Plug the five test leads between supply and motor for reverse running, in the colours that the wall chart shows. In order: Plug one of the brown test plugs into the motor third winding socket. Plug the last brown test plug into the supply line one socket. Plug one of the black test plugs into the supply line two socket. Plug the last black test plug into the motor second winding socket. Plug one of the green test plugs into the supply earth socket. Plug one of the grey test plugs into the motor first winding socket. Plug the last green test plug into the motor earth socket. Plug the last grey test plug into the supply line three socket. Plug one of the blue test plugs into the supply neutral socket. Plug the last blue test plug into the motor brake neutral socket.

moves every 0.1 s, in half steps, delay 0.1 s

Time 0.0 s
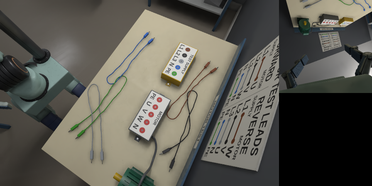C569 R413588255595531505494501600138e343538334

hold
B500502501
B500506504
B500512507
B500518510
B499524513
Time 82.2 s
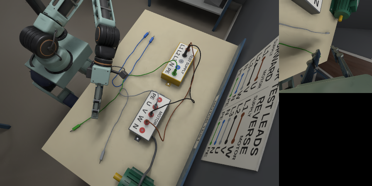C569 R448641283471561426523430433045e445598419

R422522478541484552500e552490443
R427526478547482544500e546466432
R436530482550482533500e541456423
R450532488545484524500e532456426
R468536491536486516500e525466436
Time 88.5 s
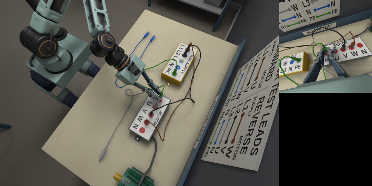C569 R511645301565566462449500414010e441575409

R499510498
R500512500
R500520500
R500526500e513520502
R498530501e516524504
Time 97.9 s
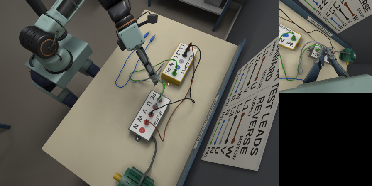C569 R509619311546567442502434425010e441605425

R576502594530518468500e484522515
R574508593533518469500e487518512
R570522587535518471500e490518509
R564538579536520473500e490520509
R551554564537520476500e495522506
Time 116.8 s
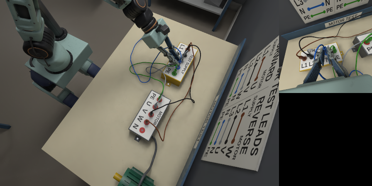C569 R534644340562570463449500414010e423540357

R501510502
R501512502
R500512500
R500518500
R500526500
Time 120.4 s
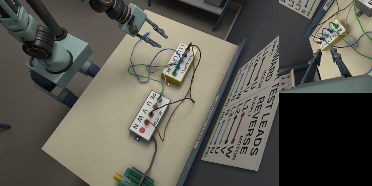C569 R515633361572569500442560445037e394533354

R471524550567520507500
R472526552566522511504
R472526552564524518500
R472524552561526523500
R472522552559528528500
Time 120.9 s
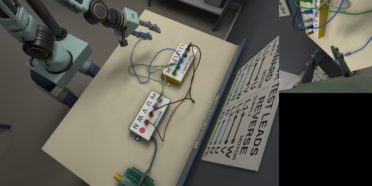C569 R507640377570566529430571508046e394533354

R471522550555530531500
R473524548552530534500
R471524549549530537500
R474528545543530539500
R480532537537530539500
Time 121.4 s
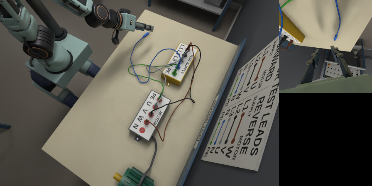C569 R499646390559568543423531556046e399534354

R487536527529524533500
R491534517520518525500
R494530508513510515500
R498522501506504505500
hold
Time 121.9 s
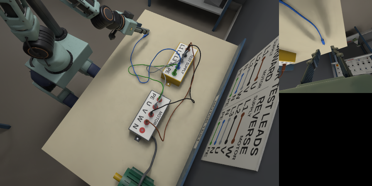C569 R496654396550572548431501572046e406535355

hold
R500500500
hold
hold
R502508499500500500482
R504518499
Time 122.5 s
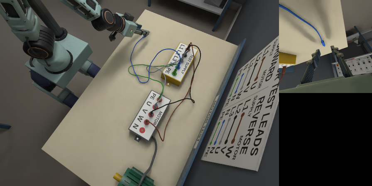C569 R496656396551572548431500573046e408535355

R506528500
R509534502
R510532505
R508526506
R506518505
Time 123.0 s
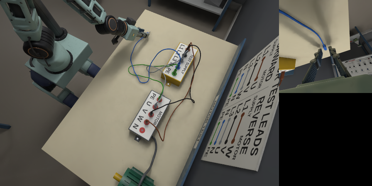C569 R498664396550572548431500572028e418538357

R503512503
hold
R501506502
R501506502499500502490
R501506502499500502490
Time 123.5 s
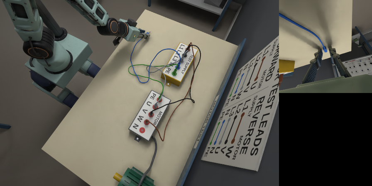C569 R498665397551571548431500573028e420539357

R501506502500500500490
R500504500500500500482
hold
R500504500
hold
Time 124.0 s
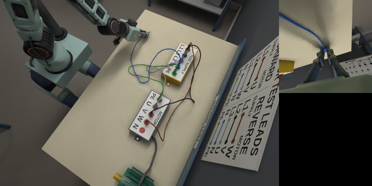C569 R499665397550572548431500572011e420539357

hold
hold
hold
R499496498
R499484498
R503468495498500499500
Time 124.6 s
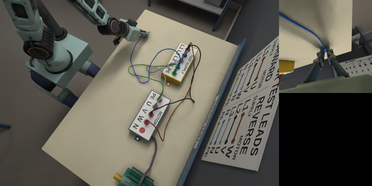C569 R499665397550572548431500573010e420539357

R504456486496498495500
R504454465491492490500
R505456440484486482500
R505464413477480471500
R503474393471474465500
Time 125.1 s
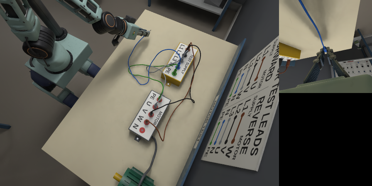C569 R500654387555570545426514566010e408535354

R501478379464470465500
R497480373458470465500
R493480375455472468500
R492480377451474469500
R488480378448474472500
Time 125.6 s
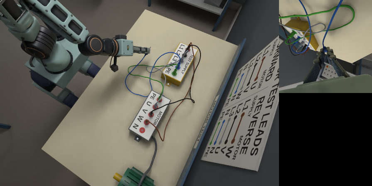C569 R499647354566566537425558531010e401534350

R486482377445476477500
R485480381444478481500
R486480383443478484500
R487480381440478489500
R489482380441480491500
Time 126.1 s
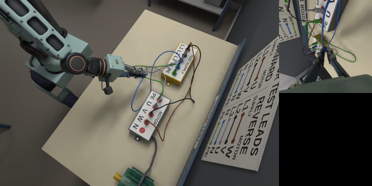C569 R495642321572566519437575479010e396534348

R489482382441482497500
R491480380438484502500
R493478375437486505500
R493482381440486508500
R492488392439488514500
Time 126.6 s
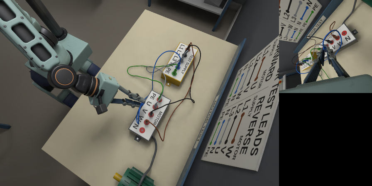C569 R493637287571570492445549432010e397534346

R495496407443490517500
R499512435451492517500
R499526461460494514500
R499534484474496510500
R499534496485498507500
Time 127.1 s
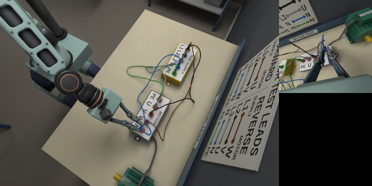C569 R491639268563570466448505414010e402535343

R500528500493500504500
R501518502496500501500
hold
R498502501
hold
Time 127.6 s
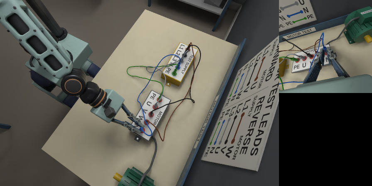C569 R491644268562569463449500414010e406536342

R500500500
hold
R502502501
R502504501e511502503
R502508501
R502510501
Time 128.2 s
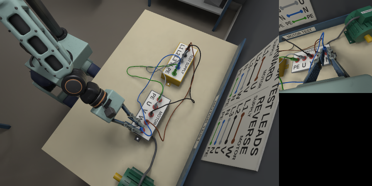C569 R492645268562569463449500414010e407536342

R500510500
R500512500
R500518500
R500526500
R500532500
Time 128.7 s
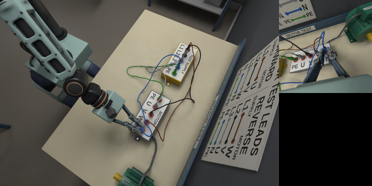C569 R492648268562569463449500414010e410536342

R500532500
R502534499
R500530500
R500522500504500505500
R500512500
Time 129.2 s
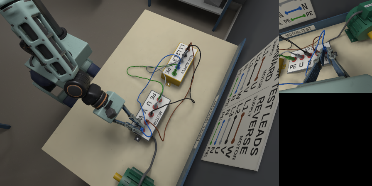C569 R492650268564567462449500414010e414537341

R500502500
R500496500
R500494500
hold
hold
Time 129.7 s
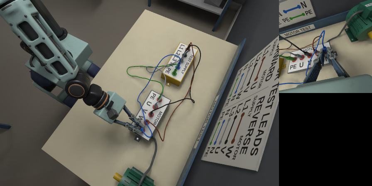C569 R492650268562570463449500414010e412537341

R498498501
R498500501500500500513
hold
hold
hold
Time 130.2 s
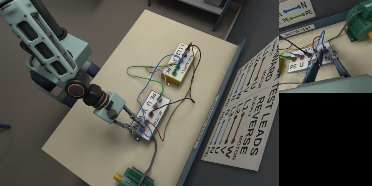C569 R492650268562570463449500414024e412537341

hold
R495492504
R488482508
R475470514
R468462518
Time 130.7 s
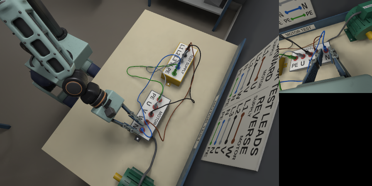C569 R490647269562570463449500414024e409536342

R465454521
R465450523
R470460517
R485480507
hold
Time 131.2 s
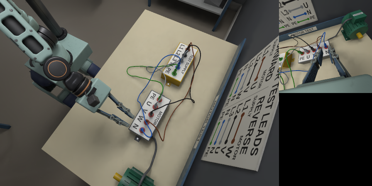C569 R481636274562569463449500414024e389533349

R502502499500500500515
R493488506
R481470512
R473456514
R475460514
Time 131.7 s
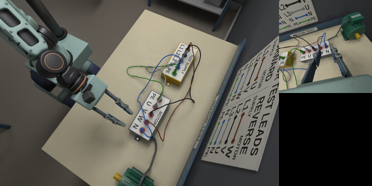C569 R479631276562569463449500414039e384533351

R486480508
Re487502498
R500500500502500499518
R492480507
R477458513500500500531e460508533
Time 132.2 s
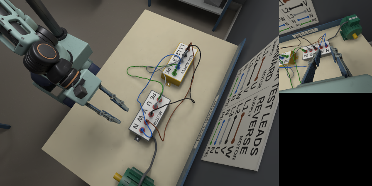C569 R476627278562569463449501414042e378534356

R473454514e454510535
R478466511e468508524
R489482505
hold
hold
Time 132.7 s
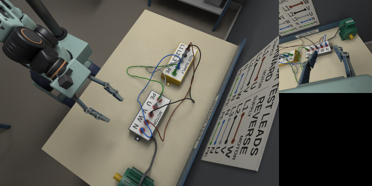C569 R471618281562569463449500414070e369536363

hold
hold
hold
hold
hold
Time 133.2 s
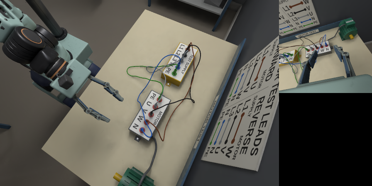C569 R471618280562569463449500414070e369536363

hold
hold
hold
hold
hold
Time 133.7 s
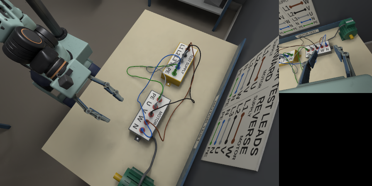C569 R471618280562569463449500414070e369536363

done
